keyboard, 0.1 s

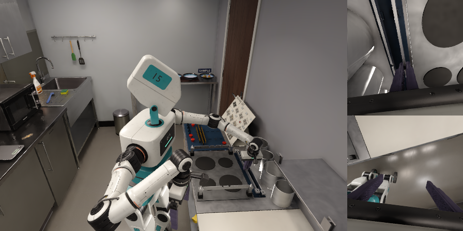R 23 736 565, 0 100 0, -35 0 -94, 128. L 489 1010 1112, -1 97 26, -100 0 -4, 6. Base. Camera 1046, 0 47 88, 100 1 0

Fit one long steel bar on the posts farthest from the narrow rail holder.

L> r18 s1 x6
